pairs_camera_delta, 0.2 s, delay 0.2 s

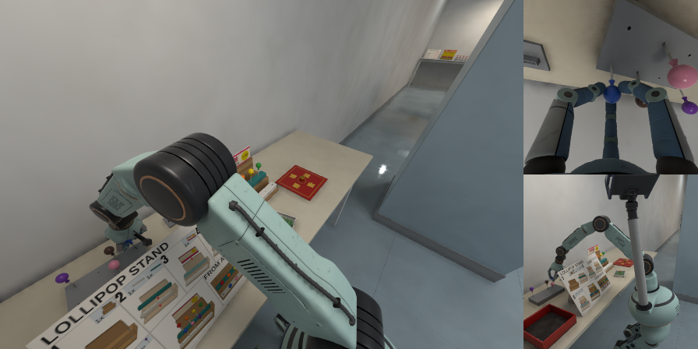R -472 227 626, -40 60 70, -76 21 -61, 22, tips 0 -17 147, 18 10 147, -16 10 147. Base. Camera 670, 0 -77 -63

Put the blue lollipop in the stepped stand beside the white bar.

position x=+0 y=-1 z=-1 grip=-17 thumb thumb_x=+0 thumb_y=+10 thumb_z=-6 index index_x=-13 index_y=-7 index_z=-6 middle middle_x=+13 middle_y=-8 middle_z=-7
